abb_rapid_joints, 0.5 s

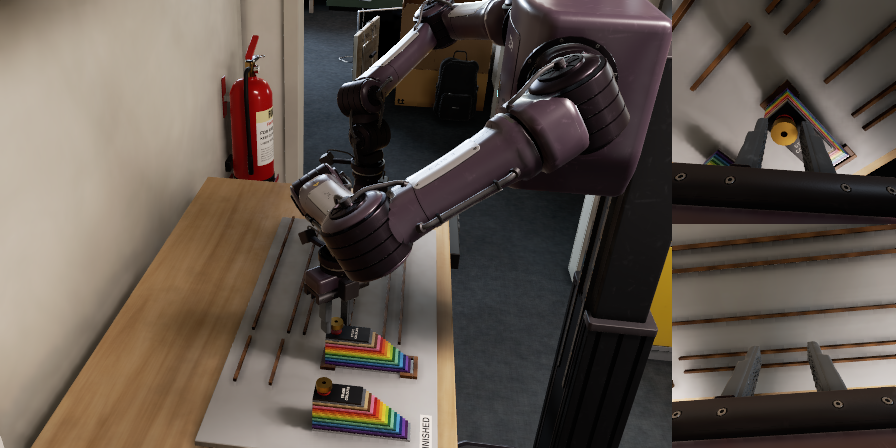R joints 66 57 -98 113 -69 -23 142, 360 -222 894, 0 0 -100, 2 -100 0, 48. L joints 58 24 -93 92 -74 -30 107, 380 59 846, 0 1 -100, -73 -68 0, 33. Torso joints 849. Base. Camera 262 1047 1632, 11 -86 -50, -99 -14 3
T_ROB_R: MoveAbsJ [66.5,56.6,-97.8,113.3,-68.8,-22.8,142.1], vmax, fine, tool0;
T_ROB_R: g_MoveTo 48.1;
T_ROB_L: MoveAbsJ [58.1,24.1,-92.7,91.7,-74.2,-29.5,107.4], vmax, fine, tool0;
T_ROB_L: g_MoveTo 33.3;
Set_torso [849.4];
Set_base [0.0,0.0,0.0];

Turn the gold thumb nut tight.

T_ROB_R: MoveAbsJ [66.5,56.7,-97.8,113.4,-68.8,-22.8,142.2], vmax, fine, tool0;
T_ROB_L: MoveAbsJ [58.4,24.1,-93.3,91.9,-73.9,-29.3,104.2], vmax, fine, tool0;
T_ROB_L: g_MoveTo 18.6;
Set_base [0.0,-0.1,0.0];
